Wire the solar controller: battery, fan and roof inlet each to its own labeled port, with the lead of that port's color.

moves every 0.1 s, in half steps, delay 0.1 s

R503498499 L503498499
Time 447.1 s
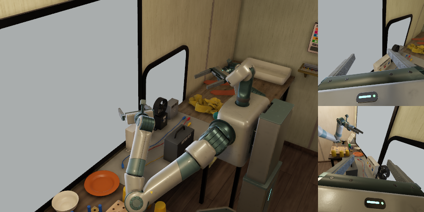C532 R575740706413516454453495588128e660807715 L476732613471528592595498531128e488779499

B495502500
B483506500
B468512500
B456516500
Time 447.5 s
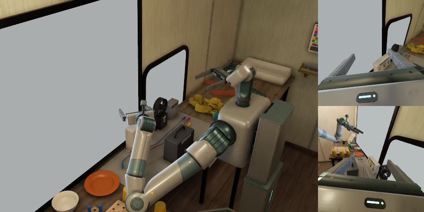C532 R577741703413516454453496588128e662807713 L478733611471528591595498531128e490779496

B451518500
B453517500
B463513500
B479508500
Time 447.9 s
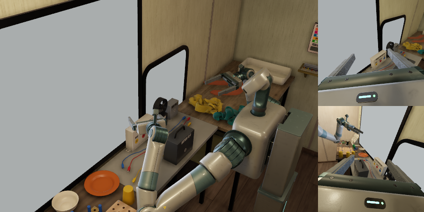C532 R591740684413516454453495588128e674807696 L492732591471527592595498531128e502779479

hold
hold
hold
hold
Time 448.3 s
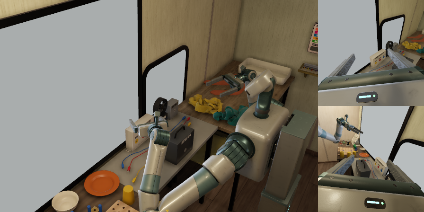C532 R591741682413516454453496588128e677807691 L492733590471528591595498531128e505779475

hold
hold
hold
hold
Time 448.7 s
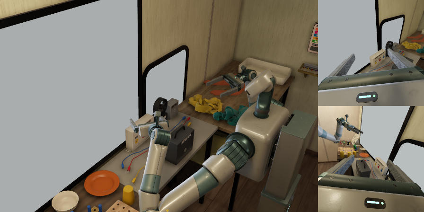C532 R592740682413516454453495588128e677807691 L493732589471528592595498531128e505779475

hold
hold
hold
R515478488495490502460 L504490478503508503460
R529458478490478505460 L506480460506514508460
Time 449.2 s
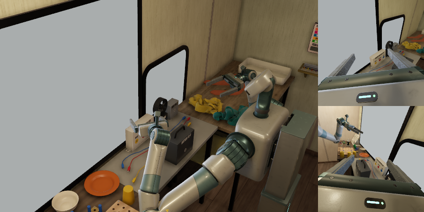C532 R592740682413516454453495588128e677807691 L493732589471528592595498531128e505779475

R544432471483470507460 L509472438507520511460
R550418467476466507460 L512466430509522512460
R550408471470468506460 L514464424511524510460
R544404477465470504473 L515464422511526510484
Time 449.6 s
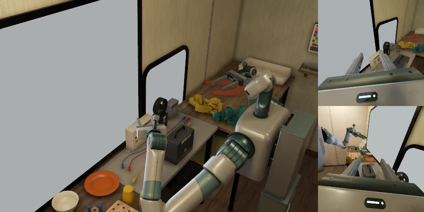C532 R598731678420509441440501580059e676803696 L494728581479523595598502521048e511780466

R535402485460474505500 L516460419512528508500
R527402488458476506500 L520456414514530509500
R518402496455482507500 L525450411515532505500e508526513
R510404501455486507500 L529442411518534504500
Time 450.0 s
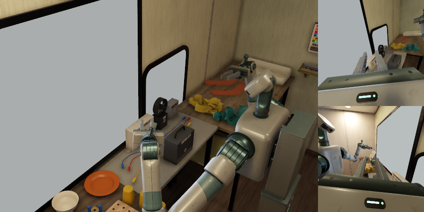C532 R604714675431492428428517567032e673798701 L497722567494516599600507505032e517785463

R499410508454490505500 L534430416520538498500
R492416512454492505500 L537420424522538493500
R481426517454494505500 L537410443524538485500
R477432522453496507500 L535404461524534479500
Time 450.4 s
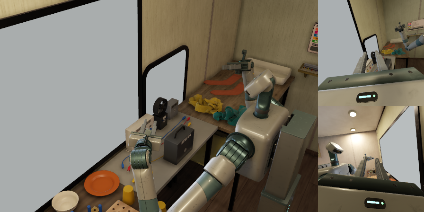C532 R605698676437471428423532555032e669797702 L502711552514504599599508485032e515787466

R470440525452498504500e469522485 L529400485525530473500
R464448530452500504500e474524482 L521398501526526469500
R457458532451502502500e483524481 L512400519525520464500
R452470534451504500500 L504404531524516462500
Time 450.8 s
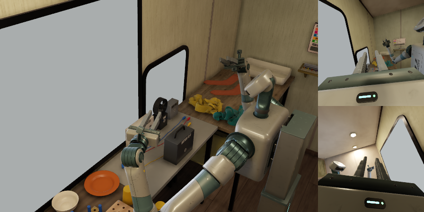C532 R599688680439450438421544543032e664799700 L507694548532486594595497467032e510783470

R448482535452506498500 L496410541523512459500
R443494535455508497500 L487416548523510457500
R439510534457510495500 L479426554523504457500
R436522531458512492500 L473438558522502457500
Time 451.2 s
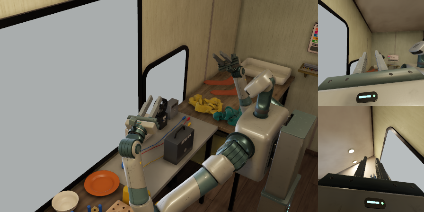C532 R589684686437436456423556530032e665803697 L506678555534466587589481458032e505780476

R436534526463512489500 L468454561520498456500
R440538521469514487500 L464468559517496457500
R445544519476514485500 L461488556515492459500
R450546516480514484500 L461504552513490462500
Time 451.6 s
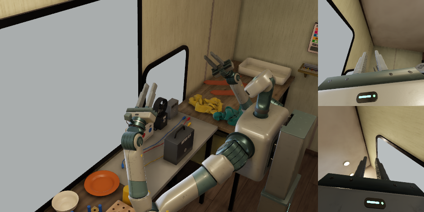C532 R578689691431432476428566521032e673803696 L500669565523448582581464454032e503781480

R456548512483512483500 L463520546510488465500
R457548508487512483500 L466532541507488468500
R459550509490512481500 L468542537504486472500
R461556509490514480500 L474550533500488475500
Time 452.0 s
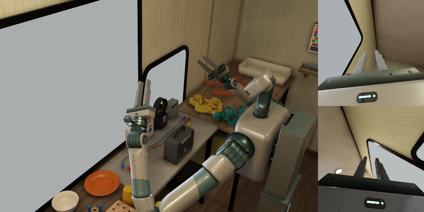C532 R569697693423437489436575519032e689790702 L493671574506439579575451456032e506782475

R462560512491516478500 L477554528499488478500
R461566514492518474500 L481556525496488482500
R462570516495518471500 L481562525493486483500
R466574520496518469500 L480568527491486482500
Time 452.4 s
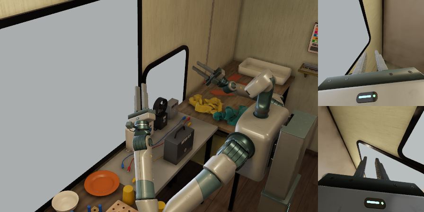C532 R561707695415447499448583520032e698770710 L488681579492439579570440461032e510775462

R469578523497520467500 L481576529489486483500
R471582524497520465500 L480584531487484483500
R475582523500520464500 L480590533483484483500
R479582524500518464500 L479596535480482484500
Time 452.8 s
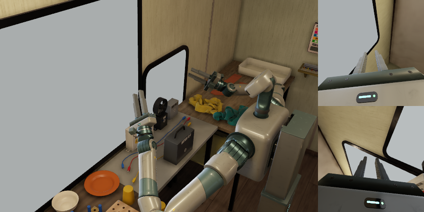C532 R555721699407464510467592523032e699757714 L485694585479445581566432470032e512760452

R482584526501518462500 L483596536477484486500
R486586527501518462500 L485596537475484487500
R488588528501518460500 L489594538472486488500
R492590529502518458500 L489592538472486488500
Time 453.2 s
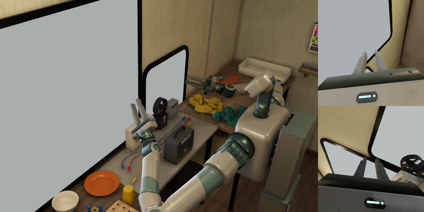C532 R551736703403485521490596526032e697752716 L481710591466457584562423486032e510755451

R496592530503518456500 L490592541470486489500
R498594531501518456500 L490596541468486489500
R502592530501516454500 L492600542466488488500
R505590529501514454500 L494604542464488487500
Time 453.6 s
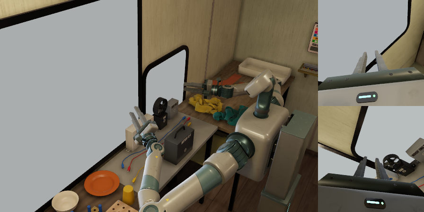C532 R550752709405508532518595527032e693751718 L478727598456474586557418504032e506754456

R508588526501514454500 L495608543460488488500
R509588522500512453500 L497610544455488488500e461498563
R512584521500512453500 L499610540453488488500e460496571
R512582519500510453500 L502608537453490490500e461496573
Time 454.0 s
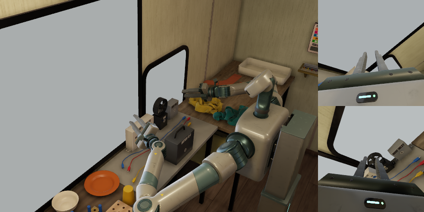C532 R550768714414533539545586526032e687752719 L477746606449498586549417527032e501755464

R516578516500508453500 L508604532453490490500e461496575
R514574514500506453500 L509598529453492490500e464498578
R517568512500506451500 L513592524453492490500e464496578
R516566510500504451500 L515588518453494490500
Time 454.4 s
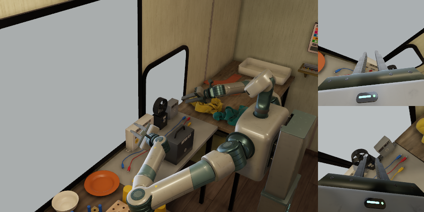C532 R552782717429555544568569523032e678752721 L477764612444524579542425552032e494755477

R516560508500504453500e433498510 L516580514455494490500
R517554506499502455500 L516572510457496489500
R518542504500502458500 L518560504461498490500
R516534503500500464500 L517550500467498492500
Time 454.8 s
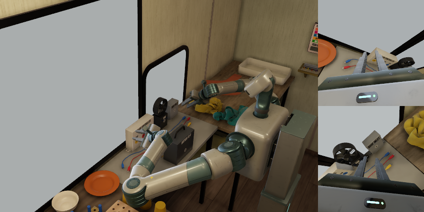C532 R555794719448573545585547522032e667752723 L479779615444548567535440572032e489754490

R515524501500500470500 L515536499472498494500
R512518502500498477500 L511526498478498496500
R508510501501498485500 L507514498486500497500
hold
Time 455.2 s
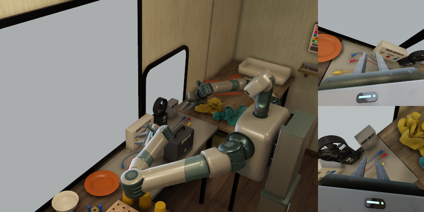C532 R557799720463581545593530522032e660752723 L482787616446561557532453582032e486753499

R503498499501500498500
hold
L503498499
R501498498
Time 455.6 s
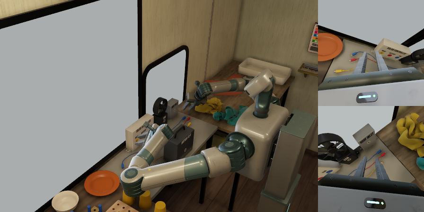C532 R558800720466582545594527523032e659752723 L482788616446564555532455583032e486752500

hold
hold
R501498496 L503498499
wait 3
R500514517502516494492 L492508497497484497500
R498532535502530488500 L482520496491470495500
R496550547502540484500 L476530496488458492500
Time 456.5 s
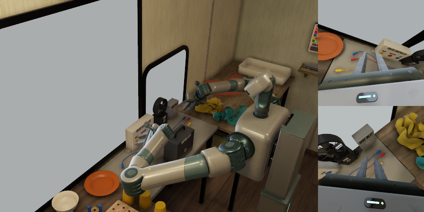C532 R558801721469583547595525519024e658752723 L482789615444565552528455585032e486752501

R496556547500542481500 L475532498487454489500
R497556544500544481500 L478530496489454488500
R498554542502544482500 L482530496490454486500
R498552542502544482500 L481530493492454487500
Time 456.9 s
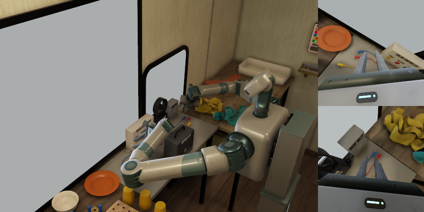C532 R557811730491585552599514493024e645757721 L477795615438572532501460592032e485755515

R498552542502544482500 L483530494493454485500
R498550535500540483500 L482530496495456485500e506506561
R498548525499536485500 L482530496495456485500e502486556
R500534511500524489500 L482530496496456486500e498466552
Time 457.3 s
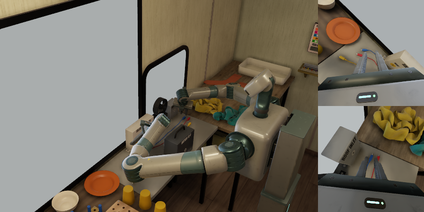C532 R556821737514584552595503468024e632761717 L474801615439579511472465590032e486758527

R501516503 L482528496496454486500e497458550
L482528496499454485500e498452548
L482526496499454485500e499452546
L484526497499456485500e500452542
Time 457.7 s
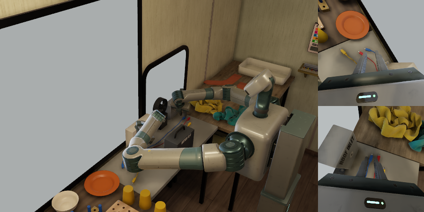C532 R556824738522584550592499461024e626763715 L470806614446584494446471579032e485751535

L482526496501456485500e503468539
L482526496500454487500e505470540
L480526495502454488500e507488534
L480524495502454488500e509500535
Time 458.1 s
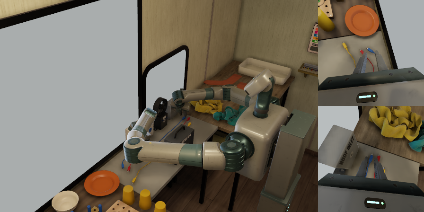C532 R556824738521584550592500461024e626763715 L467811614457588480424476561032e485744542

L480524497503454486500e510512531
L482526496505454487500
L482526498504454489500
L482528496506456489500
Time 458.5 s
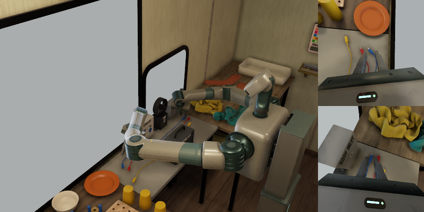C532 R556824738521584550592500461024e626763715 L463816613471591471409482536032e487745547

L484530497506456489500
L489534496508456490500
L492532497507458492500
L497524497506470496500
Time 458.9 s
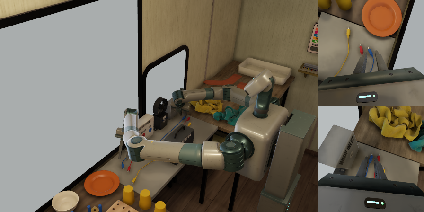C532 R556824738521584550592500461024e626763715 L461821613485594469401488510032e488749551

L498512499
hold
L501498498500500500500
hold
hold
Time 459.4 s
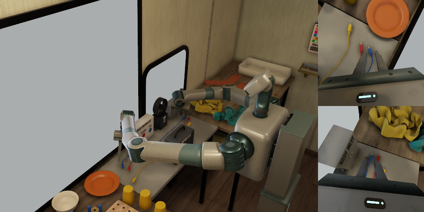C532 R556824738521584550592500461024e626763715 L460824613490595469401489500032e489751552

hold
hold
hold
R501496496
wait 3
R507512511500502500500 L500514489500498500500
R512526521500504500500 L499528485500496500500
R512536521 L499536485
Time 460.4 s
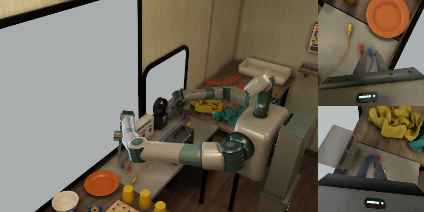C532 R556825739522584550592500461024e626763715 L460825612490594469401489499032e489752552

R507532511 L501532492
R501524503 L501522496
R501516498 L501516496
R501508498
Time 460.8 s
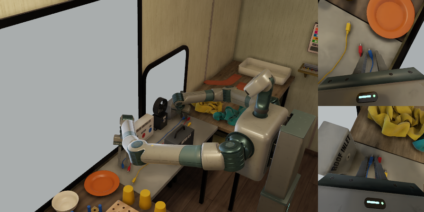C532 R557831741522584550591500459024e627766715 L460831611491594468401489498032e489755551

hold
hold
R501498498500502500476 L501498498502500501468
hold
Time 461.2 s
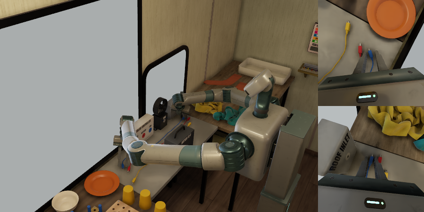C532 R557832741522584550591500460024e627766714 L460832611491594469401489498032e490756551

hold
hold
hold
hold
R499484496501488503500 L507478505500516500500
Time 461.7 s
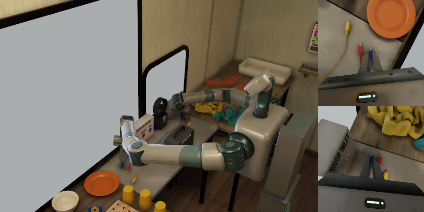C532 R557832741523584549591500459013e626766714 L460831611490595469401489498013e489756550

R497470490501478504500 L511460510500532500500
R493462485502470505500 L521446518500544500500
R488462479501470504500 L529446525499548497500e495464507
R484468473501470504500 L534450535499548497500
